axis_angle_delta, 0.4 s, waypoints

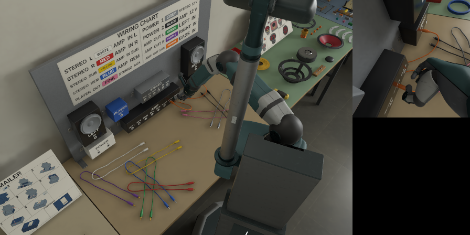R 408 565 76, -26 67 -69, 75 -31 -59, 10, tips 18 29 107, 18 65 108, 6 44 74. Base. Camera -682 121 1326, 59 24 -77, 37 -93 0

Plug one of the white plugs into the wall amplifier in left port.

position: -7.5 -0.1 0.4; rotation: 0.00 -0.42 0.91 23.5; gripper: 1.0; thumb: 0.0 0.0 0.0; index: 0.0 0.1 0.0; middle: 0.0 0.0 0.0
base: 0.0 0.0 0.0
